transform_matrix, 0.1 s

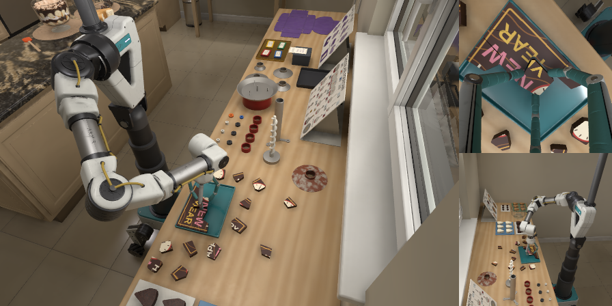R 348 -177 31, -9 -10 -99, -25 96 -8, 49, tips 0 -29 199, 27 16 199, -28 16 200. Base. Camera 704 -762 1002, -25 65 -72, 95 31 -5
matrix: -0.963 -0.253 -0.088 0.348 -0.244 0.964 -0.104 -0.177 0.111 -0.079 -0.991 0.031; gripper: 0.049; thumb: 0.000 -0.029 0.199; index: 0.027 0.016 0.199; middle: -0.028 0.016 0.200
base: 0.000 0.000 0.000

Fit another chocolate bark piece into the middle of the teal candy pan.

matrix: -0.963 -0.253 -0.087 0.347 -0.244 0.964 -0.104 -0.179 0.110 -0.079 -0.991 0.031; gripper: 0.035; thumb: 0.000 -0.025 0.198; index: 0.019 0.013 0.197; middle: -0.020 0.012 0.198
